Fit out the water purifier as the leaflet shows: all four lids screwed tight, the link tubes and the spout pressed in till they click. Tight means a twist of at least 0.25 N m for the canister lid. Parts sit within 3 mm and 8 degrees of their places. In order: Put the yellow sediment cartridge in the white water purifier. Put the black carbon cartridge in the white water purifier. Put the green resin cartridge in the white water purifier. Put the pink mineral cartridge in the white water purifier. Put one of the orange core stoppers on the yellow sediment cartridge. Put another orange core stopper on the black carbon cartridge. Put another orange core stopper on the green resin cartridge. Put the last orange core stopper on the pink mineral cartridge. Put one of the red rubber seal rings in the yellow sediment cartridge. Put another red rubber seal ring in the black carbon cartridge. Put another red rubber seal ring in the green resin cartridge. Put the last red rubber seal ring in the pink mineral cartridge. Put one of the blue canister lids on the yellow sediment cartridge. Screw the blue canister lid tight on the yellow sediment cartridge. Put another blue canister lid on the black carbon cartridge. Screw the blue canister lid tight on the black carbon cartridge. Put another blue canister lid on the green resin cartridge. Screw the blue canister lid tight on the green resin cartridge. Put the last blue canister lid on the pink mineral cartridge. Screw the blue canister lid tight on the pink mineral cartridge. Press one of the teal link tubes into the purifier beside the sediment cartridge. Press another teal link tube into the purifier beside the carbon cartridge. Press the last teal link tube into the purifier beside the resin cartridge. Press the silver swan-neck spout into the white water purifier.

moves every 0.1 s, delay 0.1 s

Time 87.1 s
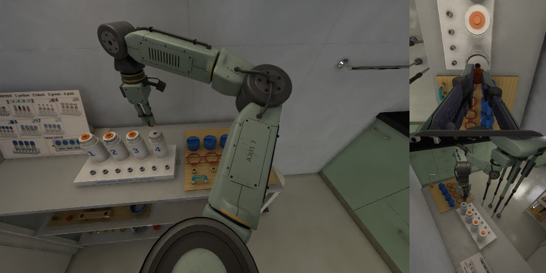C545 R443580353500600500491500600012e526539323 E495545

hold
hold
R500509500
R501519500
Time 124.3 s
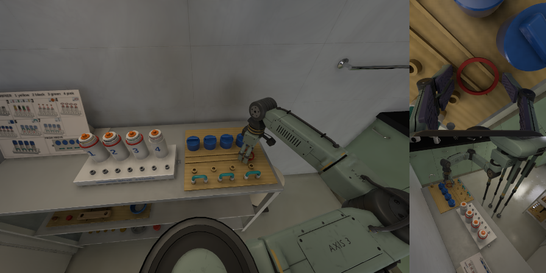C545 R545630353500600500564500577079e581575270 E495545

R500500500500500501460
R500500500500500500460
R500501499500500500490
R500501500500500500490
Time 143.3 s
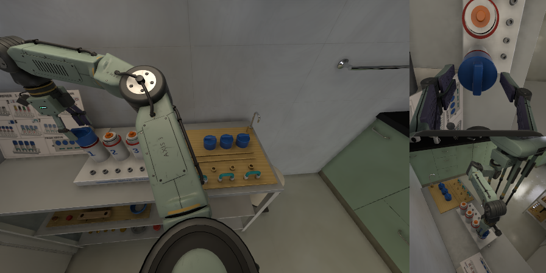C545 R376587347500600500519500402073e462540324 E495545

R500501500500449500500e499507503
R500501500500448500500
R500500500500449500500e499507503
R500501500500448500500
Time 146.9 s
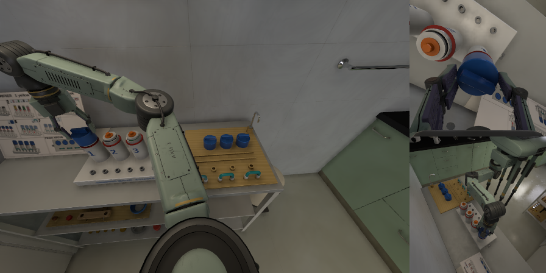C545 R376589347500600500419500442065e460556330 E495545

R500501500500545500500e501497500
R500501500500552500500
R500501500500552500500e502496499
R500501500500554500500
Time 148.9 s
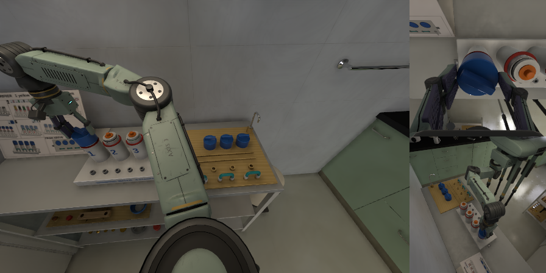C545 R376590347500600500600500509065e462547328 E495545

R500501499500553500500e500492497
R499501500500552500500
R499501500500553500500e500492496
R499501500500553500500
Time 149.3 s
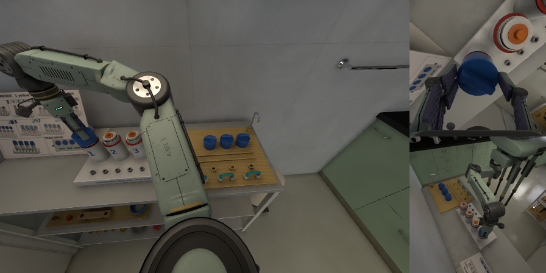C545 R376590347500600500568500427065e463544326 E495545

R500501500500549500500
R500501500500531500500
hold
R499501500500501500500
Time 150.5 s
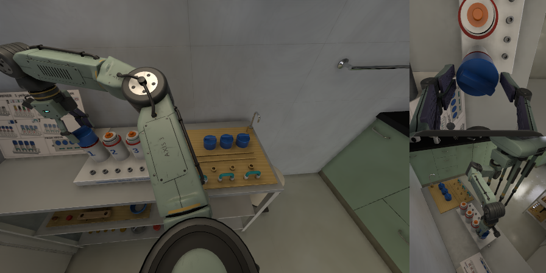C545 R376590347500600500514500401073e463541325 E495545

R500500500500448500500e500508504
R500501500500446500500
R500500500500447500500e499506503
R500501501500446500500
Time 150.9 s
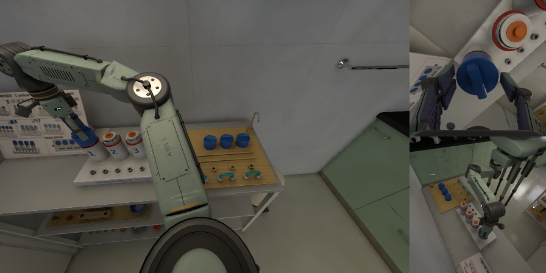C545 R376590347500600500580500440073e463545327 E495545

R500500500500448500500
R500500500500448500500e499505502
R500500500500448500500
R500500500501447500500
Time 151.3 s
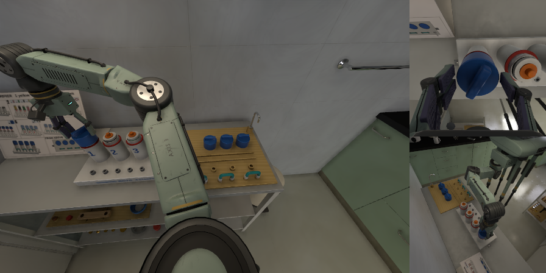C545 R376590347500600500600500506073e463548328 E495545

R500501500501447500500e499506502
R500500500500447499500
R500499500500447499500e498503500
R499500500500448500500
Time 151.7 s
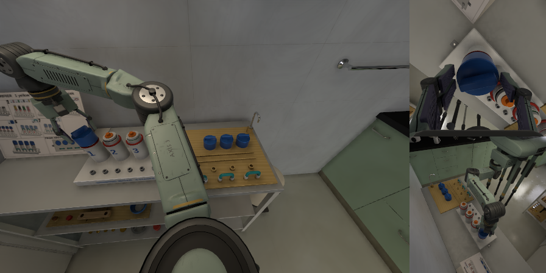C545 R376590347500600500556500583073e462551329 E495545

R500501500500448500500e500504501
R500501500500447500500
R500500500500447500500
R500500500500447500500e499503501
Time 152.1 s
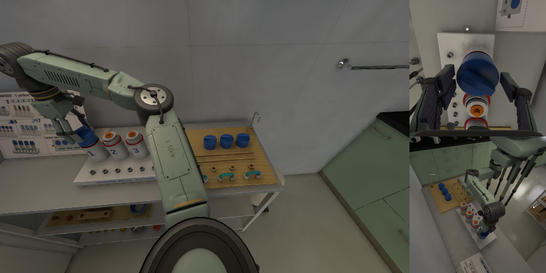C545 R376590347500600500489500599073e462552329 E495545

R500500500500447500500
R500500500500447500500
R500500500500447500500e499503501
R500500500500448500500
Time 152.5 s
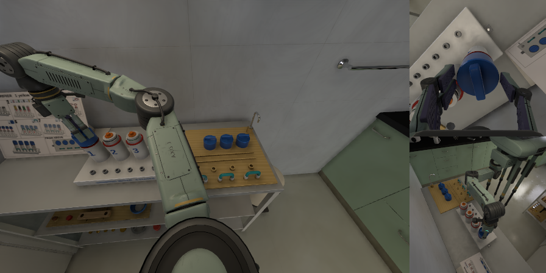C545 R376590347500600500414500552073e461555330 E495545

R500500500500447500500e499502500
R499500500500448500500
R500500500500447500500
R500500500500452500500e500501500
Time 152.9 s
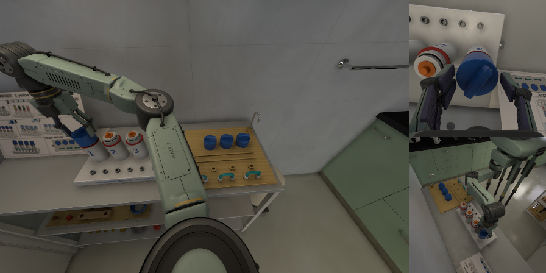C545 R376590347500600500403500474073e460556330 E495545

R500500500500469500500
hold
R500501500500499500500
R500501500500500500460
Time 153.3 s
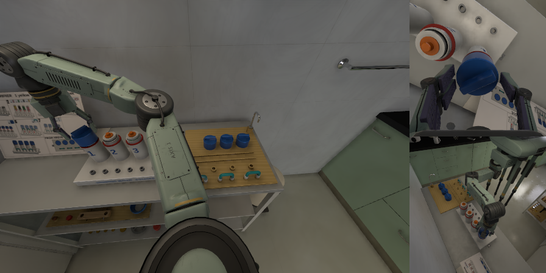C545 R376590347500600500420500440073e460556330 E495545

R500500500500500500460
R500500500500500500460
R500500500500500500460
R500500500500500500490
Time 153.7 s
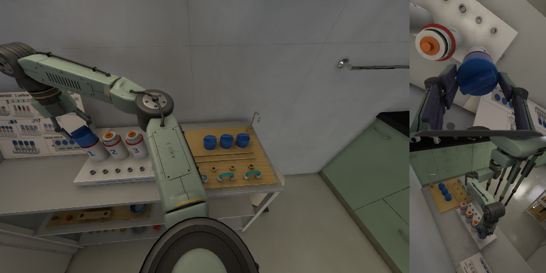C545 R376590347500600500420500440066e460556330 E495545

R500500500500500500490
R500500500500500500490
hold
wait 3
R500500500500523500500e504488498
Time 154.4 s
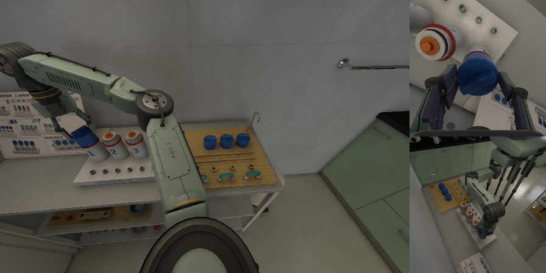C545 R376590347500600500420500440065e460556330 E495545

R500500500500545500500
R500500500500552500500e503491498
R500500500500553500500
R500500500500552500500
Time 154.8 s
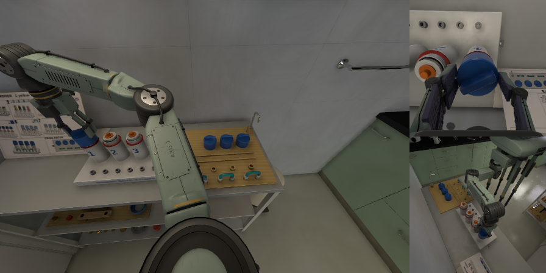C545 R376590347500600500400500500065e461553329 E495545

R500500500500553500500e502493498
R500500500500554500500
R500500500500553500500
R500500500500553500500
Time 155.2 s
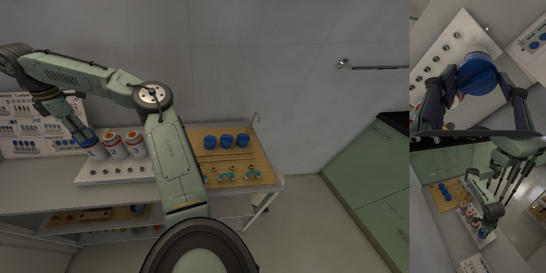C545 R376590347500600500431500573065e462550329 E495545

R500500500500552500500
R500500500500553500500e501496499
R500500500500554500500
R500500500500553500500e499493498
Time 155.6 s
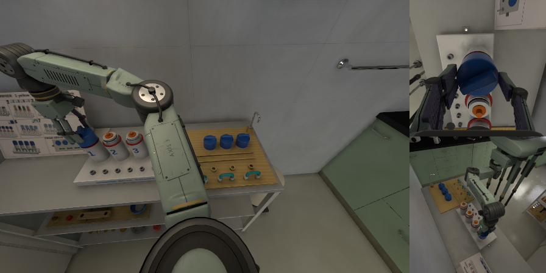C545 R376590347500600500504500600065e462550328 E495545

R500500500500553500500
R500500500500552500500e500492497
R500500500500552500500
R500500500500552500500e500493497
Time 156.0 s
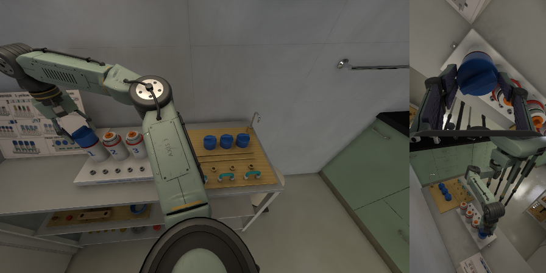C545 R376590347500600500576500565065e463547327 E495545

R499500500500553500500
R499500500500553500500e500492496
R500500500500553500500
R500500500500553500500
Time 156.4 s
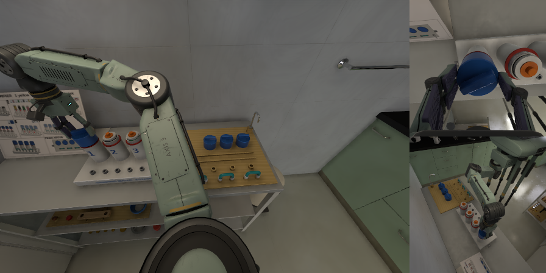C545 R376590347500600500600500501065e463544326 E495545

R500500500500552500500e499506503
R500500500500553500500
R500500500500554500500
R500500500500553500500e500492496
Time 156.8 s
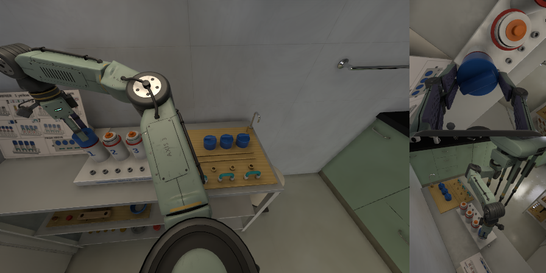C545 R376591347500600500562500421065e463544326 E495545

R500500500500549500500
R500500500500530500500
R500500500500511500500
hold
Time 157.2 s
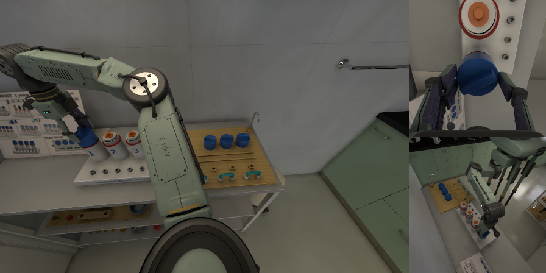C545 R376590347500600500509500400065e463542325 E495545

hold
R500500500500500500514
R500500500500500500507
hold
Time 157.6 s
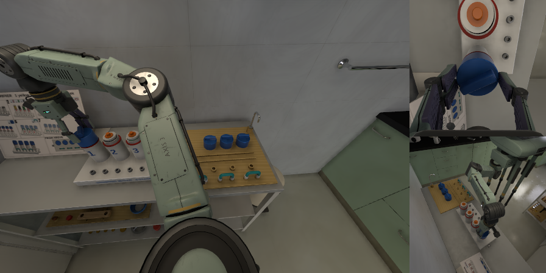C545 R376590347500600500509500400069e463542325 E495545

hold
R500500500500496500500
R500500500500478500500
R500500500500459500500e499504502
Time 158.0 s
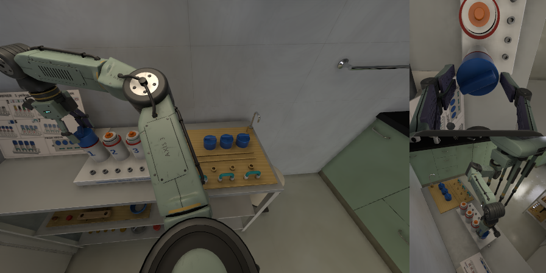C545 R376590347500600500516500401073e463542325 E495545

R500500500500450500500
R500500500500448500500
R500500500500449500500e499506503
R500501500500449500500
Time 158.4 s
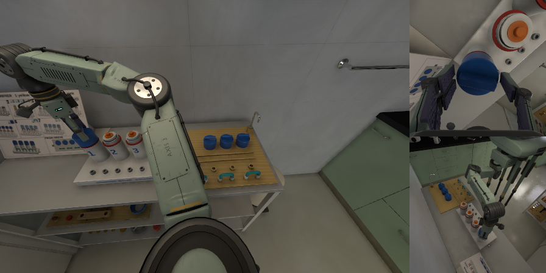C545 R376590347500600500579500439073e463545327 E495545

R500500500500449500500e499505502
R500500500500449499500
R500500500500450500500
R500501500500449500500e500505502
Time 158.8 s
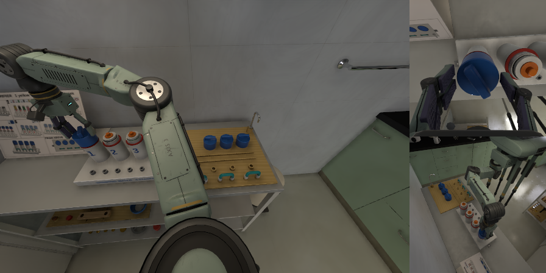C545 R376590347500600500599500511073e462548328 E495545

R500500500501449500500
R500500500501450500500
R500500500500449500500e499506502
R500500500500450500500
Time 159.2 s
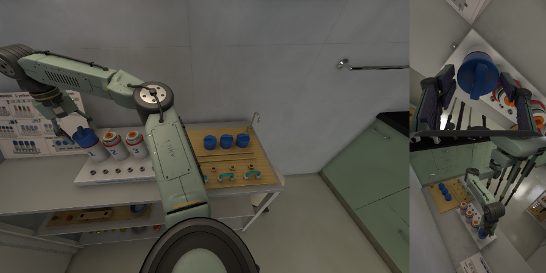C545 R376591347500600500569500572073e462551329 E495545

R500500500500450500500e497503501
R500501500500449499500
R500500500500450500500e498504501
R500500500500450500500
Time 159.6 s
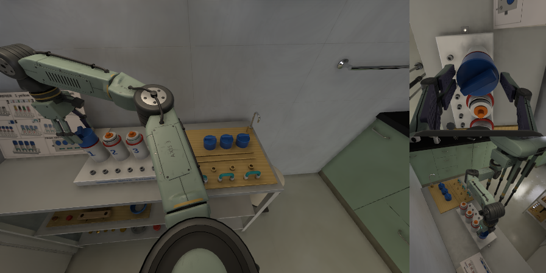C545 R376591347500600500488500599073e462553329 E495545

R500500500500450500500e498504501
R499500500500448500500
R500500500500450500500e500502500
R500500500500448500500
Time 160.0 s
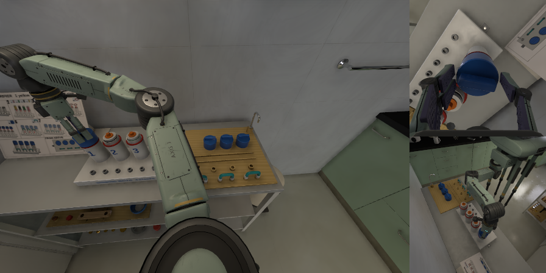C545 R376591347500600500423500563073e461555330 E495545

R500499500501448500500
R500500500500449500500e499503501
R500501500500450500500
R500501500500449500500e500501500
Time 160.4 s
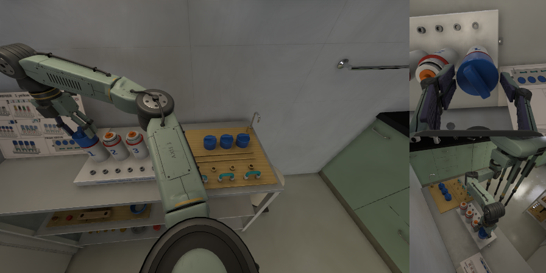C545 R376590347500600500400500499073e461556330 E495545

R500500500500450500500
R500499500500453500500
R500500500500471500500
hold
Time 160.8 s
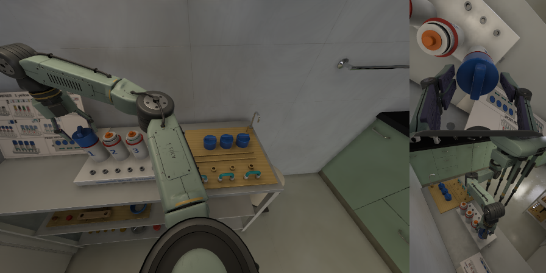C545 R376590347500600500428500431073e460557330 E495545

R500500500500499500500
R500500500500500500460
R500500500500500500460
R500500500500501500460
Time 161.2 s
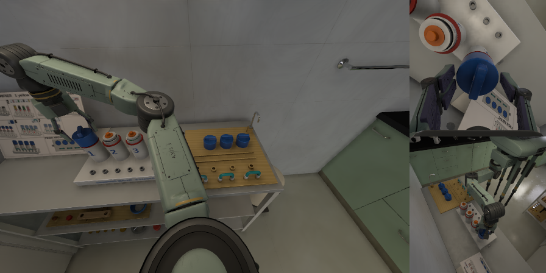C545 R376590347500600500435500424071e460558330 E495545

R500500500500501500460
R500500500500500500490
R500500500500500500490
R500500500500500500490
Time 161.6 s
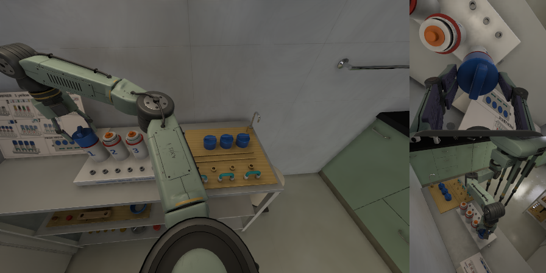C545 R376590347500600500434500425066e460558330 E495545

hold
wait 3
R500500500500523500500e503486498
R500501500500546500500e505482497
R500501500500553500500
